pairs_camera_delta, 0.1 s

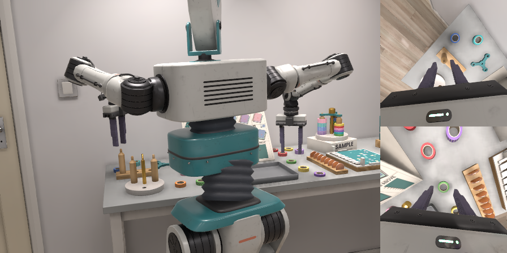R 465 109 1710, 6 98 18, 89 3 -45, 66. L -305 69 1609, 6 98 18, 43 -19 88, 44. Base. Camera 509, -5 -98 -19

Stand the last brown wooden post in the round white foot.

R: position x=+0 y=+0 z=+0 | L: position x=+1 y=+5 z=+1 rotation rx=+0.1 ry=+0.2 rz=+0.3 | base forward=+0 left=+0 turn_left=+0.0
